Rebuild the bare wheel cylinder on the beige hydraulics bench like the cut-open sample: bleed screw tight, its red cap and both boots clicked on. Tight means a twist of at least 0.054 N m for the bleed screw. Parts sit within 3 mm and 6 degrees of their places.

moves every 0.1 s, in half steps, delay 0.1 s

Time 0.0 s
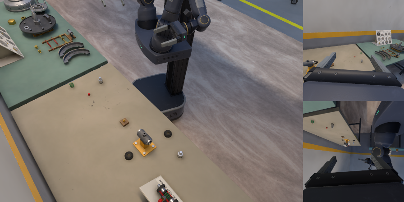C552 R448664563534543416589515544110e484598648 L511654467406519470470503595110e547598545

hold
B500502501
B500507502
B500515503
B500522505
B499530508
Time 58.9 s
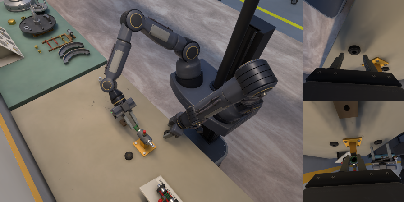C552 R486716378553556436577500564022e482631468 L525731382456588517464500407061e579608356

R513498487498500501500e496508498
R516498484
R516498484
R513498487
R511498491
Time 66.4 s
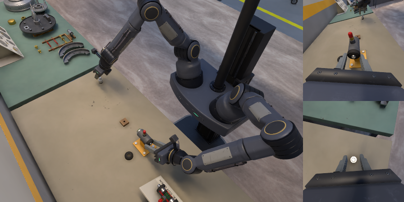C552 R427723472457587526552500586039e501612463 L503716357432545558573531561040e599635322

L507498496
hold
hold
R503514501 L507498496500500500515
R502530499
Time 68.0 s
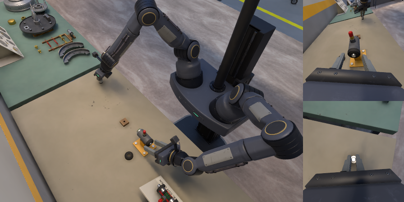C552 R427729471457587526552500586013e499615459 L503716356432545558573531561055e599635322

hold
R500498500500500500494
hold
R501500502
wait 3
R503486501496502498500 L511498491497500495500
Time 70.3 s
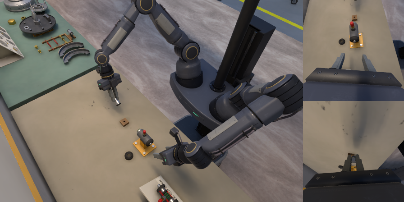C552 R459716417524587458571514569013e494616481 L514706343454579540582521553055e598610344

R557498413473504463500
R557498413473504463500
R557498413473504463500
R555496420477502465500
R550498430481502472500
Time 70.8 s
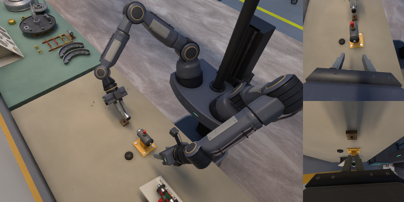C552 R474716394548562438577505564013e484627478 L514706343454579540582521553055e598610344

R541498446488500482500
R530498465493500490500
R520498479
R512498489499500498500
R508498494
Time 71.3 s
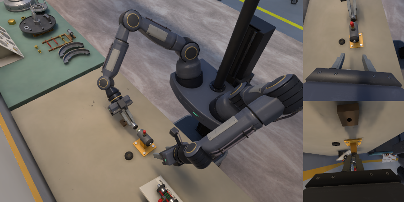C552 R482716382555550433577500564013e479635474 L514706343454579540582521553055e598610344

hold
R504500499
hold
R503498501
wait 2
R507498493
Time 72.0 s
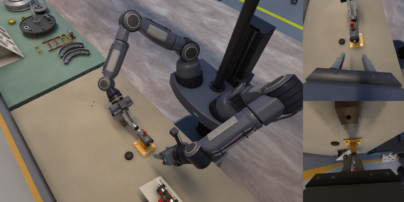C552 R483716381555550433577500564013e479635473 L514706343454579540582521553055e598610344

R514498486
R518498483
R518498483
R517498482
R515498483
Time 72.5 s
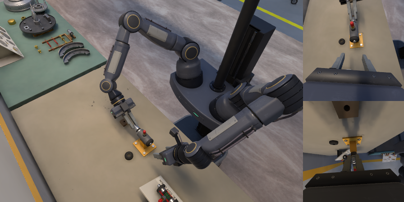C552 R486716378555550433577500564013e479635471 L514706343454579540582521553055e598610344

R516498484
R514498486
R511498491
R507498496
R503498498
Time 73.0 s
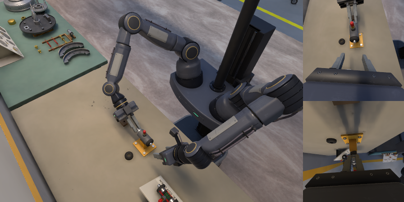C552 R489716374555550433577500564013e480635468 L514706343454579540582521553055e598610344

hold
hold
hold
R501498502500500500515
hold
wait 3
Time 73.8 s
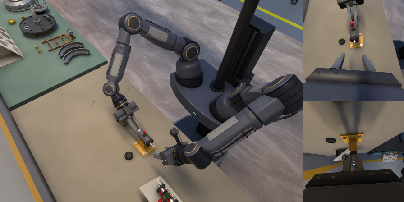C552 R490716373555550434577500564015e480635468 L514706343454579540582521553055e598610344

hold
R497498507498498501500
R490498517496496505500
R481498525491488516500
R476496528485478527500
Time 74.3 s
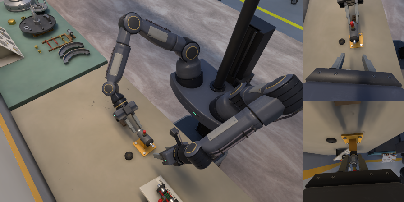C552 R489716375556550434576502565028e479635469 L514706343454579540582521553055e598610344

R476486521476466540534
R478476507470454552500
R480472492464446558500
R488472479463442559500
R494476473463442556500
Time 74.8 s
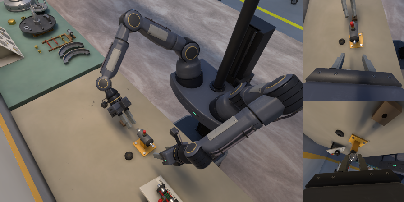C552 R482711378556558441540544580034e480634471 L514706343454579540582521553055e598610344

R496478469462440555500
R497484466462438552500
R499488462464436551500
R499492462463436549500
R500498461462434547500
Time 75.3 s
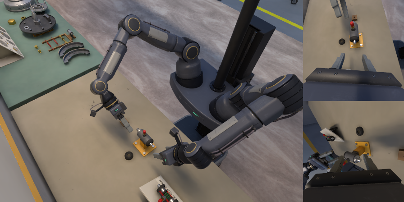C552 R480707369556567451466572560062e479637463 L514706343454579540582521553055e598610344

R502504463464432546500
R502508463464430543500
R500514468465430541500
R502520470464428539500
R502526474465424538500
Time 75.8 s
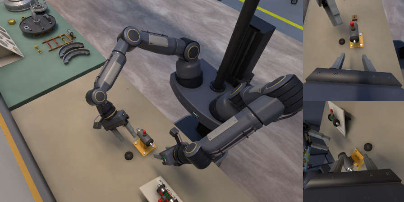C552 R480708359554574461420560504062e479645451 L514706343454579540582521553055e598610344

R502530477466424535500
R502532482466424532500
R501536487465422531500
R501536490469432526500e505542468
R500536493476446518500
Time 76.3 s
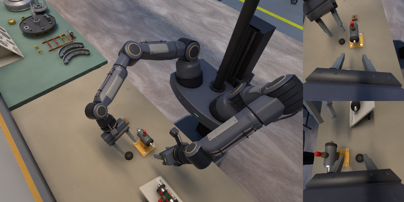C552 R480717352551582475435519426062e481655438 L514706343454579540582521553055e598610344

R501536497485462513500
R502538499489474509500
R500534500494486506500
R501528502497492502500
R502520503
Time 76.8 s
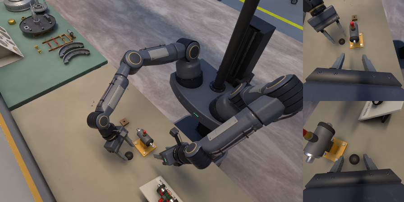C552 R480727351549585481462501407062e482663433 L514706343454579540582521553055e598610344

R499512503
R499506503
hold
hold
hold
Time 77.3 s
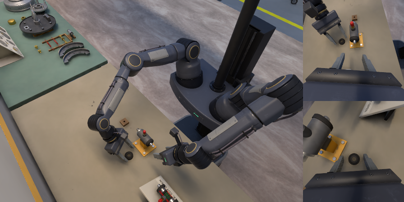C552 R480731351549585481464500407062e481665433 L514706343454579540582521553055e598610344

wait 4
R501510502
R503520501
R503520501
R501510502
R501504502
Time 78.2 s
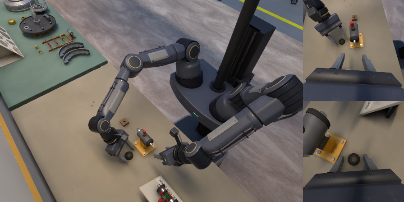C552 R480734351550585481464500407062e482667432 L514706342454579540582521553055e598610344

hold
hold
R502498503500500500468
hold
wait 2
R501498502
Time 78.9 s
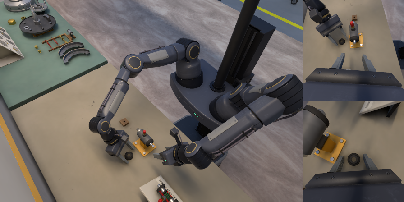C552 R480735351549585481464500407061e481667432 L514706343454579540582521553055e598610344

hold
hold
hold
hold
hold
R501484502502504499490
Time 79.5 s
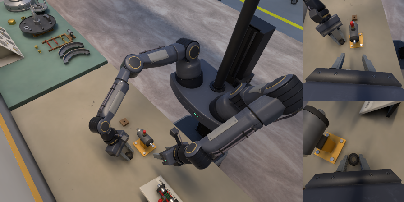C552 R480735351549585481464500407035e482668432 L514706343454579540582521553055e598610344

R501470502503512498500
R501462504510526493500
R500460507517542486500
R501460509523558480500
R502460511529572475500
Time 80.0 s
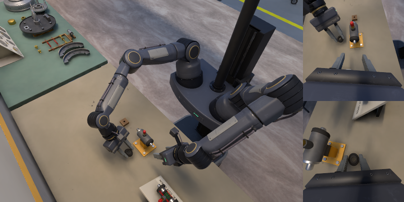C552 R480727351550583477443512419034e481663435 L514706343454579540582521553055e598610344

R502460513533578470504
R501460516535578467500
R502462521534576465500
R500464524536576464500
R499468527535572462500e494472541
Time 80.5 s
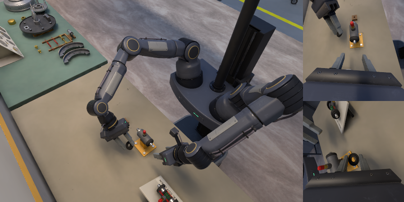C552 R480717355553577465415550484034e479652445 L514706343454579540582521553055e598610344

R498470530535574459500e494472545
R499474534536572457500
R498478537538570455500
R500482539536568454500
R500488539537568451500
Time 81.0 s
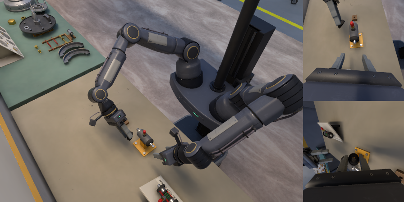C552 R479710363554570454454571553034e478643457 L514706343454579540582521553055e598611344

R501494540536566449500
R499496542536562449500
R499500542536562447500
R501504540537562444500
R503510541536558442500
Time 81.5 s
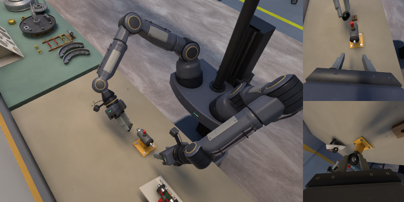C552 R479709374554561443528551581034e480635467 L514706343454579540582521553055e598611344

R507514539534554443500
R510520532531546453500
R516522523523532466500
R522518507515522476500
R527512489509514484500
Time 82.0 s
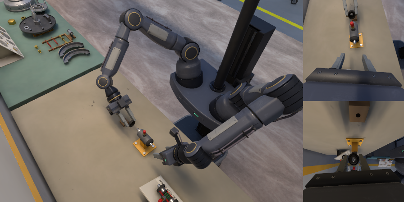C552 R481714382554554436574507567034e480633473 L514706343454579540582521553055e598611344

R525506483504506492500
R519502485502502496500
R513500487
R509498492
R505498497
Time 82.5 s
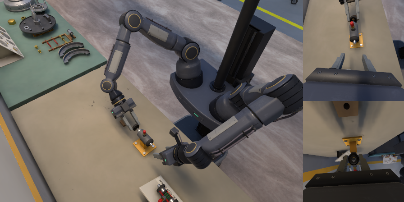C552 R486716378554553435577500564034e480634470 L514706343454579540582521553055e598611344

hold
R503498501
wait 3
R507500496
R513500487
R516500484500502500500
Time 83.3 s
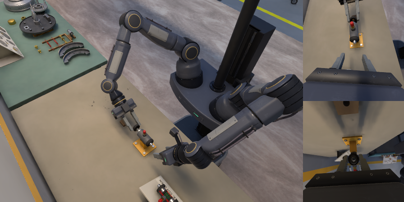C552 R487716377554553435577500564034e480634470 L514706343454579540582521553055e598611344

R516498484
R516498484500500500490
R514498486500500500490
R516498484500500500490
R518498481500498500490
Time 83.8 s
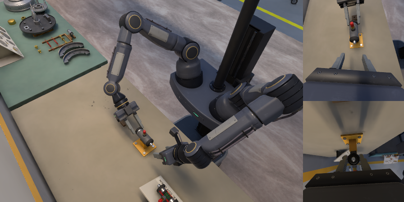C552 R490716373554553435577500563038e481634467 L514706343454579540582521553055e598611344

R518498483
R514498486
R512498489
R508498494
R504498499
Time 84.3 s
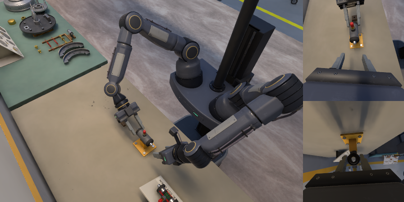C552 R491716372554554435577500564039e481634466 L514706343454579540582521553055e598611344

R501498504
R497498507
R496498508
hold
hold
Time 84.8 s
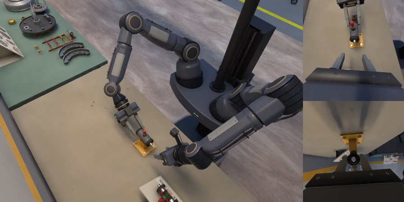C552 R491716372554553435577500564040e481634467 L515706342454579540582521553055e598611344

R496498508498500501515
hold
R497498509500500500500
hold
hold
R498498504
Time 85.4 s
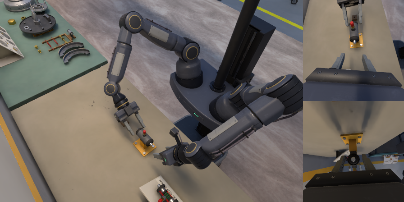C552 R490716373554553435577500564055e481634467 L514706343454579540582521553055e598611344

R494498506501500502500
R490500517505500504500
R482498527513500513500
R476496533523500520500
R475488531531500525500 L503498501
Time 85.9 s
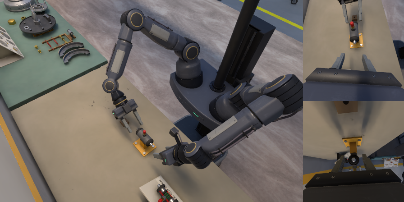C552 R487716377550561439577500564055e483631468 L514706343454579540582521553055e598611344

R477480530535500527500
R478470529531500525500
R482466527522500519500
R483468521513500513500
R488474515507500507500
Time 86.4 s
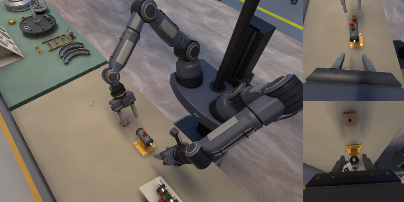C552 R481709385535583457577500563055e495616463 L515706342454579540582521553055e598611344

R493484512
R496488508
hold
R499496503
hold
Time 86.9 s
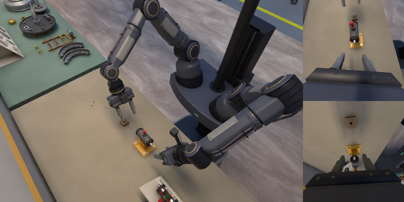C552 R479706387533585459577500563055e498614464 L514706342454579540582521553055e598611344

hold
hold
hold
hold
hold
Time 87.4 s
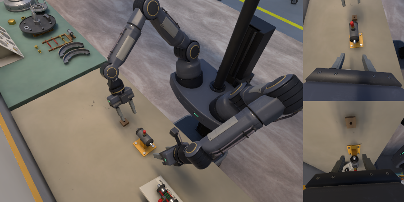C552 R479706387534585459577500563055e498614465 L514706343454579540582521553055e598611344

hold
hold
hold
hold
hold
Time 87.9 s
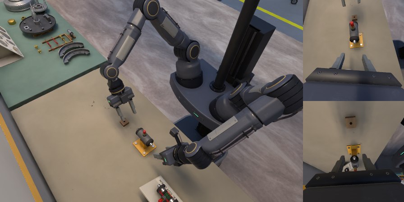C552 R479706387534585459577500563055e498614465 L514706342454579540582521553055e598611344

done
